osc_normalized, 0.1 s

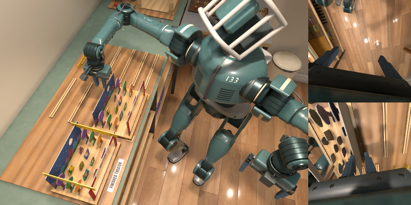R 372 -425 178, -1 0 -100, 46 -89 0, 26. L 350 327 327, 0 0 -100, 0 100 0, 110. Base. Camera 754 224 1046, -45 -37 -81, -68 74 4

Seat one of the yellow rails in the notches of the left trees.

[-0.079, -0.122, -0.021, 0.000, 0.000, 0.000, 0.53, 0.000, 0.000, 0.000, 0.000, 0.000, 0.000, -1.00, 0.000, 0.000, 0.000]
